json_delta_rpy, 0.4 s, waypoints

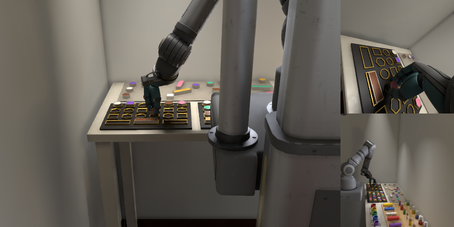R 268 342 35, 0 0 -100, 85 53 0, 18, tips 12 24 104, 18 55 105, 3 55 106. Base. Camera -618 224 430, 91 7 -42, 7 -100 -2

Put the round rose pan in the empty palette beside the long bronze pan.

{"arm": {"position": {"x": 0.4, "y": 0.6, "z": -9.0}, "grip": 0.25, "thumb": {"thumb_x": 0.0, "thumb_y": -1.0, "thumb_z": 0.0}, "index": {"index_x": -0.1, "index_y": 1.0, "index_z": 0.0}, "middle": {"middle_x": 0.0, "middle_y": 1.1, "middle_z": 0.0}}, "base": {"forward": -0.1, "left": 0.1, "turn_left": 0.0}}
